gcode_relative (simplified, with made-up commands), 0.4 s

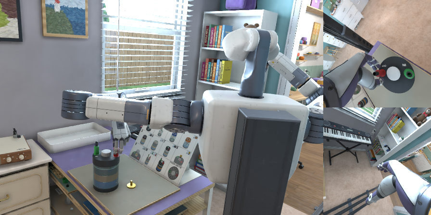R 606 -178 490, 0 0 -100, 100 0 0, 96, tips 15 -12 123, 21 106 124, 4 106 125, -13 107 122, -28 104 102. L 321 482 212, 24 11 -97, 87 43 26, 32, tips 15 -23 124, 24 -70 125, 5 -71 125, -9 -40 59, -21 -39 53. Camera -760 261 710, 97 2 -26, 4 -100 7

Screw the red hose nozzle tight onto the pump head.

T1 G91 G1 X0.0 Y-0.1 Z0.0
T2 G91 G1 X-0.3 Y-0.7 Z3.2 A0.0 B0.0 C19.2 S33.2
T2 M100 (middle) 1.0 0.4 0.0
T2 M100 (ring) -0.4 -0.2 2.7
T2 M100 (little) -0.3 -0.2 2.4
